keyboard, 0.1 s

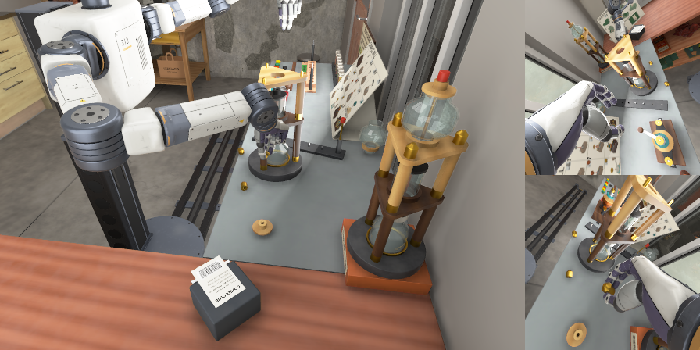R 7 499 752, -4 100 2, 37 0 93, 16, tips 15 31 124, 24 63 125, 5 61 125, -10 43 56, -22 42 51. L 78 287 1284, 0 100 0, -21 0 98, 45, tips 15 -16 125, 23 -77 125, 6 -77 125, -10 -40 66, -22 -39 60. Base. Camera 710, 0 61 79, 100 0 0

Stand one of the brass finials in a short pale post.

R> r18 w5 i2 e2 j3 x14 L> x1
